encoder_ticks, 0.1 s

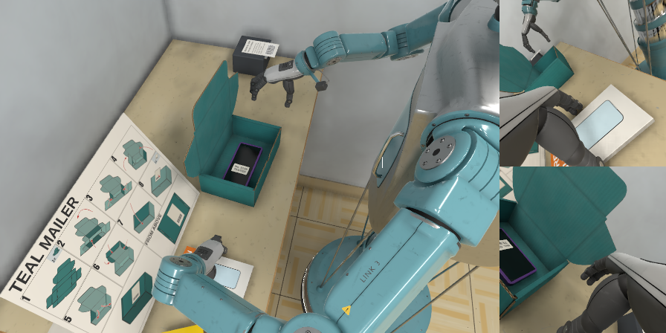R joints 29 37 -44 122 14 -71 41, 475 -142 892, 17 4 -98, 95 25 17, 82, tips 15 -2 124, 21 95 125, 4 96 125. L joints 35 60 -49 80 105 -63 -86, 413 351 794, 0 0 -100, -11 99 0, 96, tips 15 12 123, 21 -106 124, 4 -107 125. Torso joints 329. Base. Camera 196 632 1630, 25 -56 -79, -91 -41 0
2381,2466,1545,3433,2204,1236,2518,82,15,-2,124,21,95,125,4,96,125,2448,2734,1494,2961,3247,1329,1070,96,15,12,123,21,-106,124,4,-107,125,329,0,0,2048

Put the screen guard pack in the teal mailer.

2381,2466,1545,3433,2205,1236,2518,83,15,-2,124,21,95,125,4,96,126,2449,2733,1492,2961,3244,1329,1073,87,15,1,124,21,-95,125,4,-95,125,329,0,0,2048
